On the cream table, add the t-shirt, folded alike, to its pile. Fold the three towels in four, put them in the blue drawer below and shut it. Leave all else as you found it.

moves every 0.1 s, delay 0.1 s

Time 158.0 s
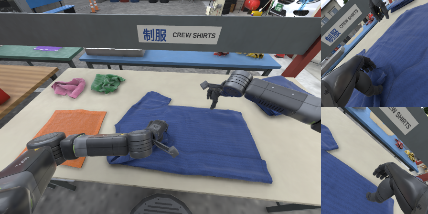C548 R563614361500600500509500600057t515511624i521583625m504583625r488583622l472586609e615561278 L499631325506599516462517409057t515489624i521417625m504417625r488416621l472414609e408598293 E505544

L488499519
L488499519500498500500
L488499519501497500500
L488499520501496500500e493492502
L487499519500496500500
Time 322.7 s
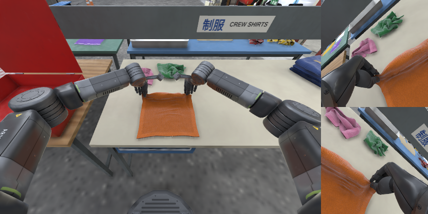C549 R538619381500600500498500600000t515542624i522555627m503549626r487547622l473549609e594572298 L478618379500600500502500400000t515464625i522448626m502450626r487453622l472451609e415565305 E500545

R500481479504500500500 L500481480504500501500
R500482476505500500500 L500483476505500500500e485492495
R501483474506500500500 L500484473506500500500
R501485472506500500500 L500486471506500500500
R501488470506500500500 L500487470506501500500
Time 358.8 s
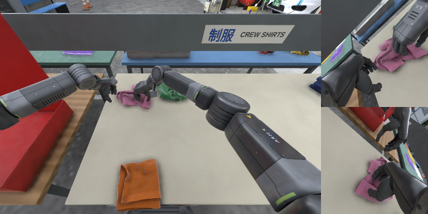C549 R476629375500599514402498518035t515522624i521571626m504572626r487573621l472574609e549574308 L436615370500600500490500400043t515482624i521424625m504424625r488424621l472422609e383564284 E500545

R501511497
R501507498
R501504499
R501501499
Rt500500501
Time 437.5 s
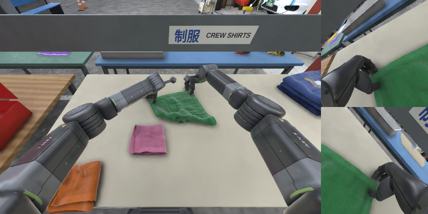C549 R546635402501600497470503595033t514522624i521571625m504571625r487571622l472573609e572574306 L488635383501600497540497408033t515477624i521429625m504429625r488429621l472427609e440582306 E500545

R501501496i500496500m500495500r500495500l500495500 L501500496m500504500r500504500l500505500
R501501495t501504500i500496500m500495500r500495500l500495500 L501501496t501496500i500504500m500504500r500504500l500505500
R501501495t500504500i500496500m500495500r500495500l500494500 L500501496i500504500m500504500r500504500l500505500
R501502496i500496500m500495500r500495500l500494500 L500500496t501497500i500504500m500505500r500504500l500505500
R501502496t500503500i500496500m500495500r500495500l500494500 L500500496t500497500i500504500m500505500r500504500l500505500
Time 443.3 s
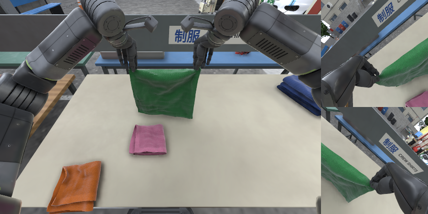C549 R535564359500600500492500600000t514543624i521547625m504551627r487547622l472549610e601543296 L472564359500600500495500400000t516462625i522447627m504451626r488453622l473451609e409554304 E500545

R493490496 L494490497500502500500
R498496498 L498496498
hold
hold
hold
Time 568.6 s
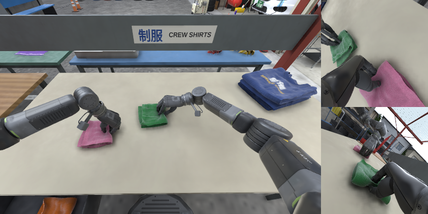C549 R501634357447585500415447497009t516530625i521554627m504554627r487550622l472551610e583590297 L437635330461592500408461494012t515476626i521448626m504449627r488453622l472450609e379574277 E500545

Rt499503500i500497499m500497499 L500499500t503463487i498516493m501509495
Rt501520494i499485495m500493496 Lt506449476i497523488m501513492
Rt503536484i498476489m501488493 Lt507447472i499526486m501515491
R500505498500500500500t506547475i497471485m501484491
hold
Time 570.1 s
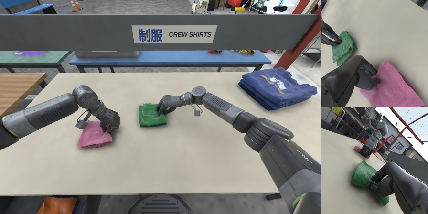C549 R500632357448586500414448497004t516533624i522553626m504553626r488545621l472549610e584589296 L436633329461592500408461495004t515469625i521450626m503450626r488452622l473451609e379573277 E500545

R497484498500500498500 L497484499499500501500
R497484499500500498500 L498484499e498492501
R497484499500501497500 L498484499500501501500e498491501
R497486499 L498486499
R498487499500500499500 L498488499
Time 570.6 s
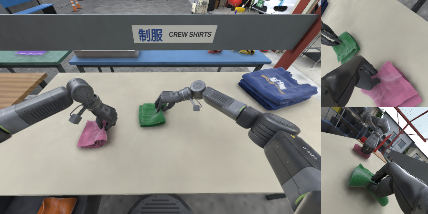C549 R498625357452588500412452498004t516533624i522552626m504552626r488544620l472549610e586584298 L434625329460592500409460496004t515469625i521450626m503450626r488452622l473451609e378569277 E500545

R499492499500500499500 L499492499
L500495499
hold
hold
hold
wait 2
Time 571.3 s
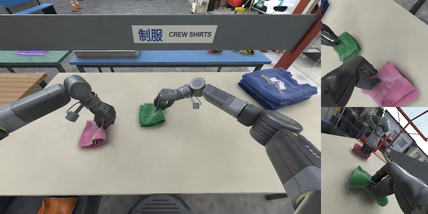C549 R498623357453588500412453498004t516533624i522552626m504552626r488544620l472549610e586583298 L434623329460592500409460496004t515469625i521450626m503450626r488452622l473451609e378568277 E500545

R496492499500500499500 L496493499
R491485499500500498500e497487507 L490486499500499499500
R484477498500501496500 L484478499501498498500
R481473497500501495500 L480473499501498497500
R481472497500501495500 L482472499501498497500
R485473497499501495500 L486473499501496496500
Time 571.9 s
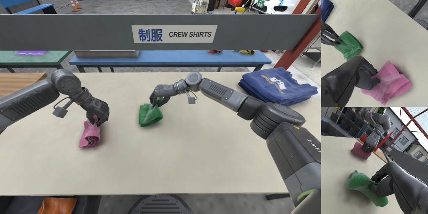C549 R491614356458591500409458499004t516533624i522552626m504552626r488544620l472549610e584574303 L427614329463593500407463494004t515469625i521450626m503450626r488452622l473451609e373564271 E500545

R489476497499501496500 L492476499501493497500
R493477495500500496500 L496477500500489497500
R495478493500500497500e499480505 L498479500500486498500t507449472
R495479491500500497500m502484492 L498479499500484497500
R496480489500500497500 L499480499501484497500
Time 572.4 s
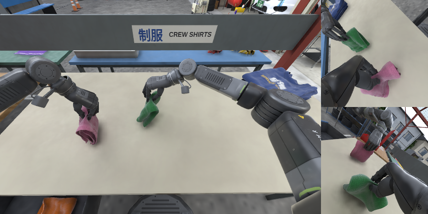C549 R486603354465594499406465500004t516533624i522552626m504552626r488544620l472549610e583564305 L423603329469595495408468477004t515469625i522450626m503450626r488452622l473451609e371560267 E500545

R496481487500500497500 L499481499501484497500
R497483487500500497500t506546474 L499483498501484498500
R498485487500500497500 L500485498500484498500
R499489487500500497500 L500488498500484497500
R500491487500500497500 L500491499501484497500
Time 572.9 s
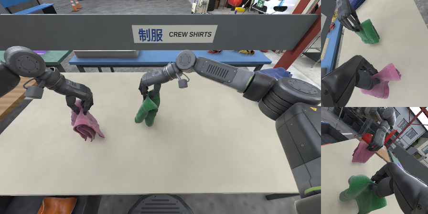C549 R484594348471596500404471500004t516533624i522552626m502551626r488543620l472549610e584557306 L423594329476596488417473452004t514469625i522449626m503450626r488452622l473451609e369558264 E500545

R501493487 L500494498501484499500e496494492
R501495487500500499500 L501495498500484500500
R502496487500500499500e505491498 L501495498500484500500
R502496487500500498500 L502496498500484500500
R503495487 L501496498500484500500
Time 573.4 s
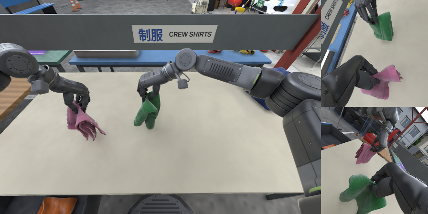C549 R484592342474597500403474500004t516532624i522552626m502551626r488543620l472549610e587552305 L423592328483597482433475430004t513469625i522450626m503450627r488452622l473451609e368556261 E500545

R503497486500500498500 L502497498500483500500
R504496487 L502496498501483500500t509450472
R504497486500500499500 L503497497501484500500
R506497486500500499500 L502497497500484500500
R506497486500500498500 L503497497500484500500
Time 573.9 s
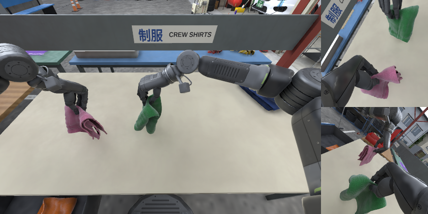C549 R486591335476597500403476500004t516532624i522552626m502551626r488543620l472549610e591550303 L424591327489597479457476413004t512469625i522450626m503449627r487451623l473451609e367556260 E500545

R507498486 L503497498500484500500
R507499486500500498500m503485492 L504498497500484500500
R507499488 L503499497500487500500
R505498491 L503499498500491500500
R503498495m501484491 L502499498500495500500
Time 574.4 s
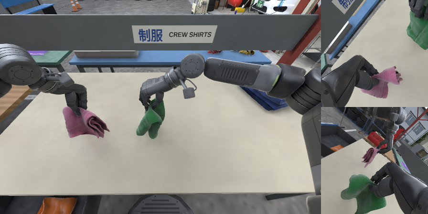C549 R488591330479598500402479500004t516532624i522552626m504551626r488543620l472549610e594548302 L425591326495597476479476405004t511469625i522450626m503449627r487451623l473451609e367556261 E500545

hold
hold
hold
L501498499
hold
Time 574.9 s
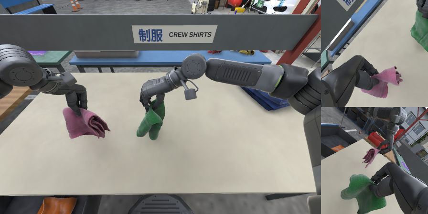C549 R489591329479598500402479500004t516532624i522552626m504551626r488543620l472549610e594548301 L425591326496597476483476404004t511469625i522450626m503449627r487451623l473451609e367556261 E500545

R502499498 L501497499
hold
hold
hold
hold
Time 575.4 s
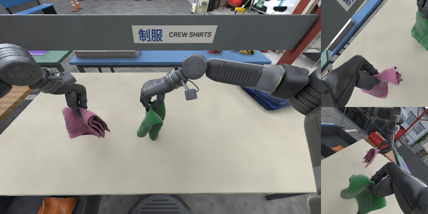C549 R489591328479598500402479500004t516532624i522552626m504551626r488543620l472549610e594548301 L425590326496597476483476404004t511469625i522450626m503449627r487451623l473451609e367556261 E500545

hold
L502498499
hold
B497500500
B490501500
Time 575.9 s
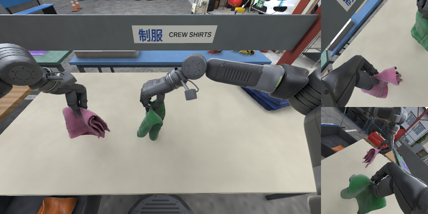C549 R489591328479598500402479500004t516532624i522552626m504551626r488543620l472549610e595548301 L425590326496597476483476404004t511469625i522450626m503449627r487451623l473451609e368555261 E500545

B480501500
B471502500
B464503500
B456504500
B449504501
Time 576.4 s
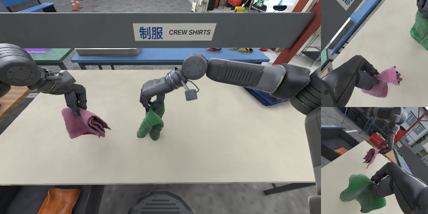C549 R489590328479598500402479500004t516532624i522552626m504551626r488543620l472549610e594548298 L425590325496597476483476404004t511469625i522450626m503449627r487451623l473451609e367555257 E500545

B444504501
L501499499 B439504500
B435504500
B432505500
B430505501
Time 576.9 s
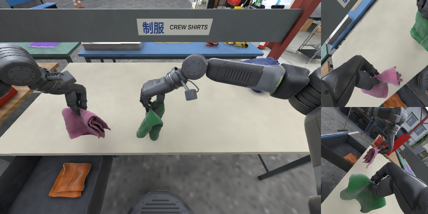C549 R489591328479598500402479500004t516532624i522552626m504551626r488543620l472549610e594548297 L425590326496597476483476404004t511469625i522450626m503449627r487451623l473451609e367555257 E500545

B429505500
B428505500
B431506500
B433505501
B437505501
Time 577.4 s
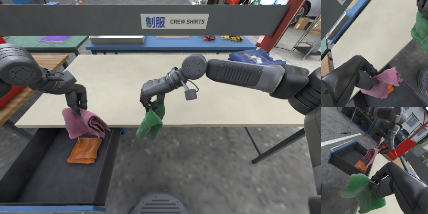C549 R489591329479598500402479500004t516532624i522552626m504551626r488543620l472549610e594548298 L425590326496597476483476404004t511469625i522450626m503449627r487451623l473451609e367556258 E500545

B442504500
B448504500
B455503500
B461503500
B469502500
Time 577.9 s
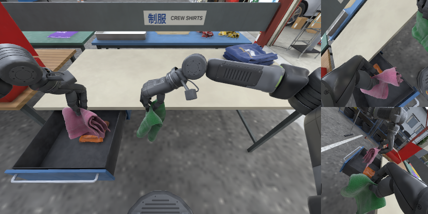C549 R489591329479598500402479500004t516532624i522552626m504551626r488543620l472549610e594548300 L425590327496597476483476404004t511469625i522450626m503449627r487451623l473451609e367556260 E500545

B477502500
B487501500
hold
B500504501
B500511501
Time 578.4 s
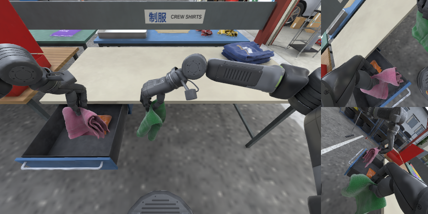C549 R489590329479598500402479500004t516532624i522552626m504551626r488543620l472549610e594548302 L425590327496597476483476404004t511469625i522450626m503449627r487451623l473451609e367556262 E500545

B500520500
B500527500
B501534500
B501540500
B501546500
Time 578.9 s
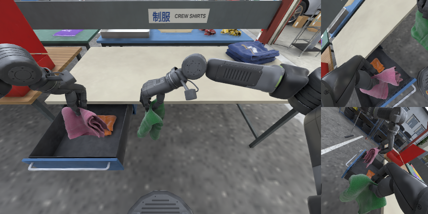C549 R489591328479598500402479500004t516532624i522552626m504551626r488543620l472549610e594548302 L425590326496597476483476404004t511469625i522450626m503449627r487451623l473451609e367556261 E500545

B501551500
B501555500
B501560500
B501562501
B501564501
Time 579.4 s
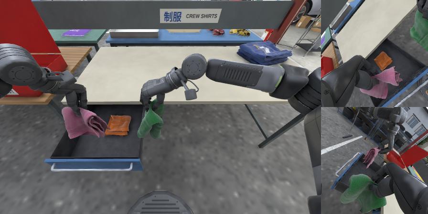C549 R489591328479598500402479500004t516532624i522552626m504551626r488543620l472549610e590548301 L425590326496597476483476404004t511469625i522450626m503449627r487451623l473451609e363556261 E500545

B502564501
B502566500
B501563500
B501562500
B501558501
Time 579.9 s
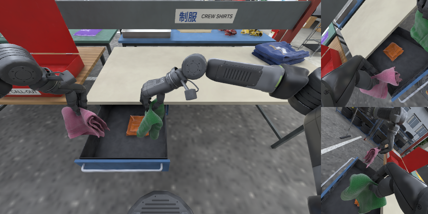C549 R489591328479598500402479500004t516532624i522552626m504551626r488543620l472549610e592548301 L425591326496597476483476404004t511469625i522450626m503449627r487451623l473451609e365556261 E500545

R504498499500500500500 B501556500
B501551500
B501545500
R502499499 B501540501
B501533500
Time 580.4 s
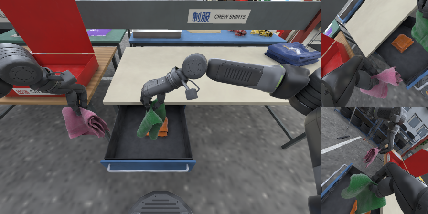C549 R490591328479598500402479500004t516532624i522552626m504551626r488543620l472549610e594548301 L426591326496597476483476404004t511469625i522450626m503449627r487451623l473451609e367556262 E500545

B501526500
B500518500
B500511500
hold
hold
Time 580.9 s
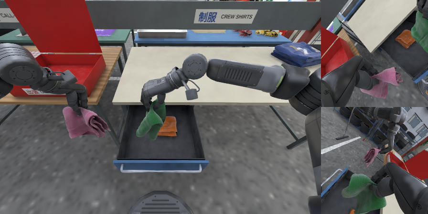C549 R490591328479598500402479500004t516532624i522552626m504551626r488543620l472549610e596548301 L426590326496597476483476404004t511469625i522450626m503449627r487451623l473451609e369556262 E500545

B500500500
hold
hold
hold
hold
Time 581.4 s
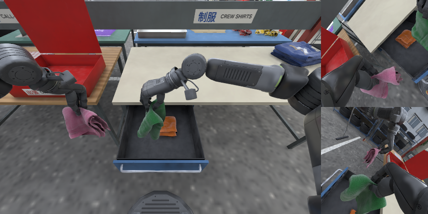C549 R489591328479598500402479500004t516532624i522552626m504551626r488543620l472549610e594548301 L425590326496597476483476404004t511469625i522450626m503449627r487451623l473451609e368556261 E500545

hold
hold
hold
hold
hold
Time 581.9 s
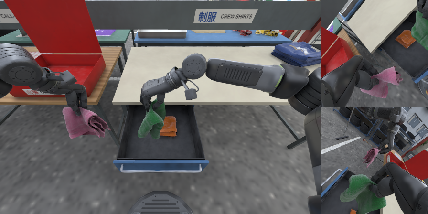C549 R489591328479598500402479500004t516532624i522552626m504551626r488543620l472549610e594548301 L425590326496597476483476404004t511469625i522450626m503449627r487451623l473451609e367556261 E500545

hold
hold
hold
hold
hold
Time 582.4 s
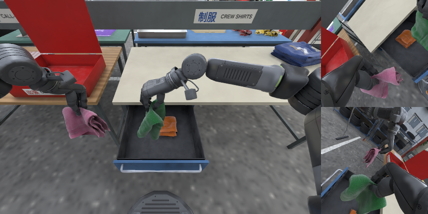C549 R489591328479598500402479500004t516532624i522552626m504551626r488543620l472549610e594548301 L425590326496597476483476404004t511469625i522450626m503449627r487451623l473451609e367556261 E500545

hold
hold
hold
hold
hold
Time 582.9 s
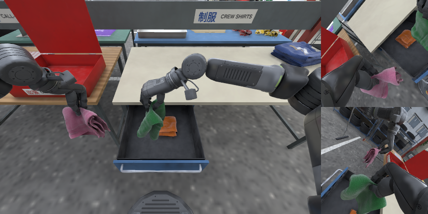C549 R489591328479598500402479500004t516532624i522552626m504551626r488543620l472549610e594548301 L425590326496597476483476404004t511469625i522450626m503449627r487451623l473451609e368556261 E500545

hold
hold
hold
hold
hold
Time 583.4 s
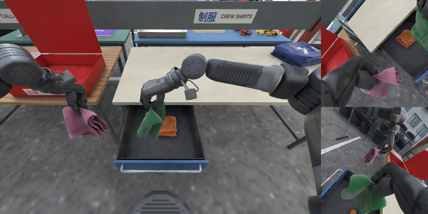C549 R489591328479598500402479500004t516532624i522552626m504551626r488543620l472549610e594548301 L425590326496597476483476404004t511469625i522450626m503449627r487451623l473451609e368556261 E500545

hold
hold
hold
hold
hold
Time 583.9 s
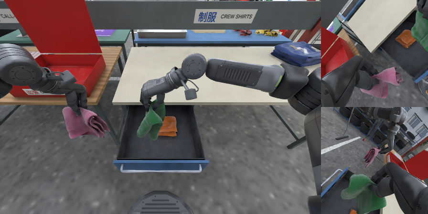C549 R489591328479598500402479500004t516532624i522552626m504551626r488543620l472549610e594548301 L425590326496597476483476404004t511469625i522450626m503449627r487451623l473451609e368556261 E500545

hold
hold
hold
hold
hold
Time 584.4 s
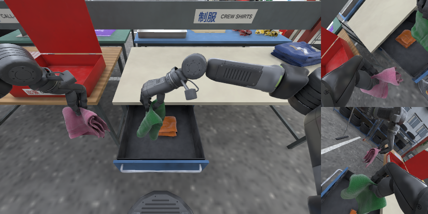C549 R489591328479598500402479500004t516532624i522552626m504551626r488543620l472549610e594548301 L425590326496597476483476404004t511469625i522450626m503449627r487451623l473451609e368556261 E500545

hold
hold
hold
hold
hold
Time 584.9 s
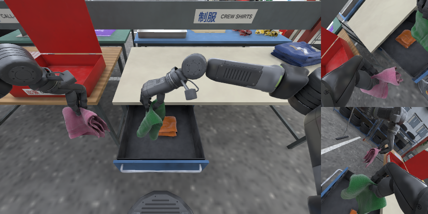C549 R489591328479598500402479500004t516532624i522552626m504551626r488543620l472549610e594548301 L425590326496597476483476404004t511469625i522450626m503449627r487451623l473451609e368556261 E500545

hold
hold
hold
hold
hold
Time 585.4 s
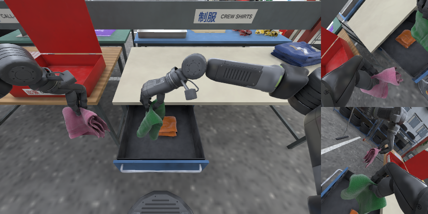C549 R489591328479598500402479500004t516532624i522552626m504551626r488543620l472549610e594548301 L425590326496597476483476404004t511469625i522450626m503449627r487451623l473451609e368556261 E500545

hold
hold
hold
hold
hold
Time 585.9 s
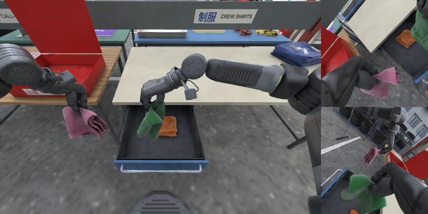C549 R489591328479598500402479500004t516532624i522552626m504551626r488543620l472549610e594548301 L425590326496597476483476404004t511469625i522450626m503449627r487451623l473451609e368556261 E500545

hold
hold
hold
hold
hold
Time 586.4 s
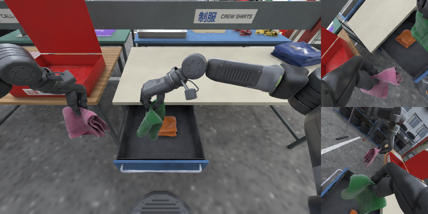C549 R489591328479598500402479500004t516532624i522552626m504551626r488543620l472549610e594548301 L425590326496597476483476404004t511469625i522450626m503449627r487451623l473451609e368556261 E500545

hold
hold
hold
hold
hold
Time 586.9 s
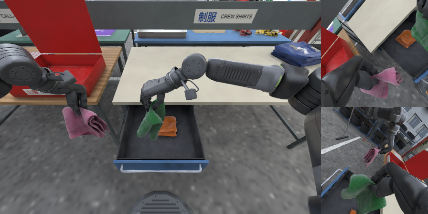C549 R489591328479598500402479500004t516532624i522552626m504551626r488543620l472549610e594548301 L425590326496597476483476404004t511469625i522450626m503449627r487451623l473451609e368556261 E500545

hold
hold
hold
hold
hold
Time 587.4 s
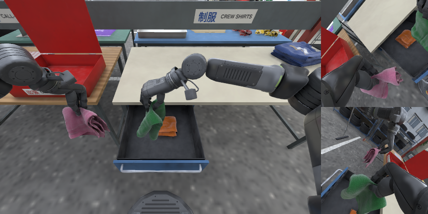C549 R489591328479598500402479500004t516532624i522552626m504551626r488543620l472549610e594548301 L425590326496597476483476404004t511469625i522450626m503449627r487451623l473451609e368556261 E500545

hold
hold
hold
R501500499
R497505499
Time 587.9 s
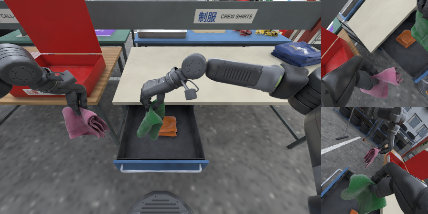C549 R489591328479598500402479500004t516532624i522552626m504551626r488543620l472549610e594548301 L425590326496597476483476404004t511469625i522450626m503449627r487451623l473451609e368556261 E500545

R492512498
R486520497
R482526497
R482530497
R483530497e483511507
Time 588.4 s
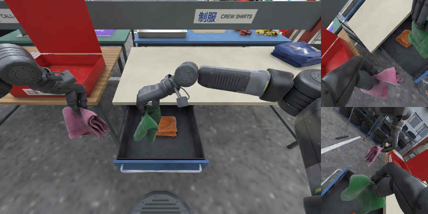C549 R482600328479598499402479500004t516532624i522552626m504551626r488543620l472549610e588554305 L425590326496597476483476404004t511469625i522450626m503449627r487451623l473451609e368556261 E500545

R485531497501501500500
R486532497
R488533497
R488533497
R489533497e486517502
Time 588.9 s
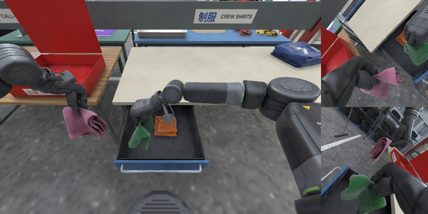C549 R475618327479598500402479501004t516532624i522552626m504551626r488543620l472549610e581562307 L425590326496597476483476404004t511469625i522450626m503449627r487451623l473451609e368556261 E500545

R490534497e485517502
R493534498e488520500
R497534498e491522498
R503534499e496522496
R509534499e503522493
